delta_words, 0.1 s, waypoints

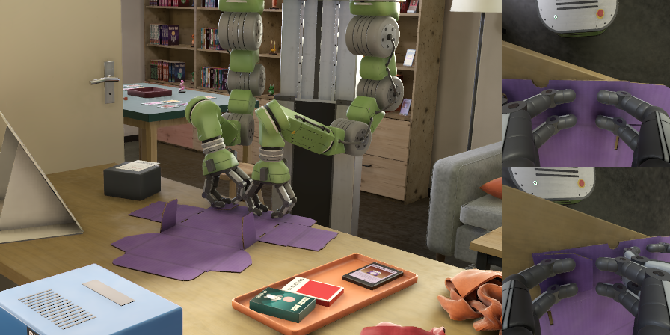R -37 510 1664, 33 93 -17, 83 -37 -42, 23, tips 18 -20 130, 18 19 130, -18 20 130, -18 -19 130. L 59 521 1615, 0 100 0, 89 0 -45, 25, tips 18 20 132, 18 -21 132, -18 -20 132, -18 20 131. Base. Camera 1283, 1 24 97, 100 -2 0

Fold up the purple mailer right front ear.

R right 1 down 6 tipright 1 open 1t500499502i500501500m500501501r500499502 L right 10 up 10 near 5 tipaway 0 open 4t500501501i500496502m500500501r500499501 B501500500
